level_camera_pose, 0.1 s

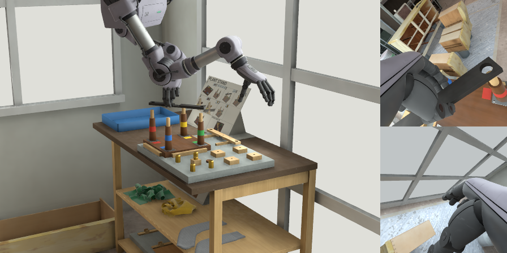R 239 481 2095, 0 100 0, 93 0 -36, 96, tips 15 -12 123, 26 105 124, 5 106 125, -16 106 122, -40 102 103. L -100 630 2685, 3 100 -1, 31 0 95, 24, tips 15 -25 124, 22 -64 125, 5 -65 125, -12 -43 56, -28 -40 51. Base. Camera 1716, 0 27 96, 100 0 0
R560620774500600500593500464096t500500500i500500500m500500500r500500500l500500500 L475658921503600499531500595024t500500500i500500500m500500500r500500500l500500500 B500500500

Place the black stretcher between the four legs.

L474661921503600499528500596009t503472491i499513496m500514495
